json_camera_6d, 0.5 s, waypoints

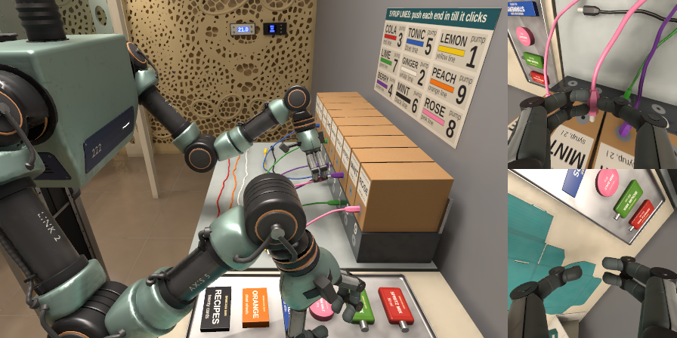R 122 237 451, 43 80 42, 77 -56 30, 25, tips 0 -22 130, 12 20 131, -12 21 131. L 182 33 838, 27 95 15, 0 -16 99, 8, tips 0 14 130, 12 -11 131, -12 -11 131. Base. Camera 592, -3 -88 -47
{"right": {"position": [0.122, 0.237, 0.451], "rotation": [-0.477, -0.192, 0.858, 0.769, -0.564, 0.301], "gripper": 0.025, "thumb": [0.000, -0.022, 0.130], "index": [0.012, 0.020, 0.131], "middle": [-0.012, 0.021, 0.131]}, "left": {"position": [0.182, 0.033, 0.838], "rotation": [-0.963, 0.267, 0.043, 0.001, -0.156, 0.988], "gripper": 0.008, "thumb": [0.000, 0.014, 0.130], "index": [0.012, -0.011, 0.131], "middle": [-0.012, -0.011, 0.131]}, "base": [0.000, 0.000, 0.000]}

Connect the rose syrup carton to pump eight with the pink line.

{"right": {"position": [0.122, 0.236, 0.452], "rotation": [-0.477, -0.192, 0.858, 0.769, -0.564, 0.302], "gripper": 0.026, "thumb": [0.000, -0.022, 0.130], "index": [0.012, 0.020, 0.130], "middle": [-0.012, 0.021, 0.131]}, "left": {"position": [0.205, 0.135, 0.870], "rotation": [-0.991, 0.085, 0.100, 0.070, -0.302, 0.951], "gripper": 0.000, "thumb": [0.000, -0.006, 0.115], "index": [0.012, 0.007, 0.117], "middle": [-0.012, 0.004, 0.123]}, "base": [0.000, 0.000, -0.001]}
